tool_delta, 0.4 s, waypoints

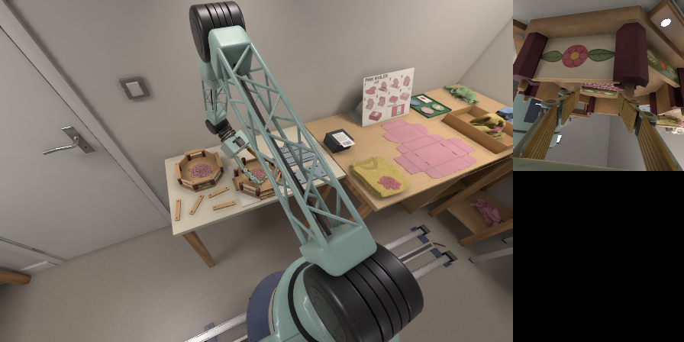R 25 758 590, 66 53 -54, 63 0 77, 82. Camera 807, 0 78 63, 100 0 0

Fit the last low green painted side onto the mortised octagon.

R502500501500500500500
